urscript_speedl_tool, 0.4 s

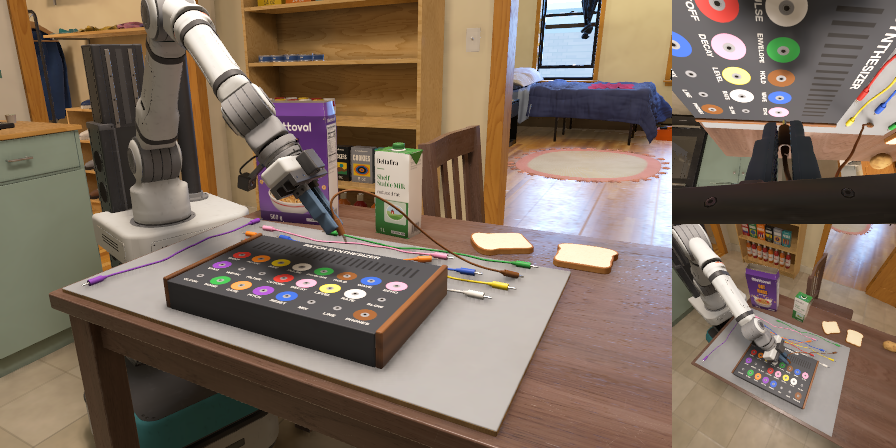R -15 250 792, 57 76 -30, 39 7 92, 10. Base. Camera 392, -1 30 95, 100 3 0

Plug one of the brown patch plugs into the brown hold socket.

speedl(in_tool([0.046, -0.012, 0.079, 0.03, -0.28, 0.24]), a=5)
rq_move(254)
set_base([0.000, 0.000, 0.000])
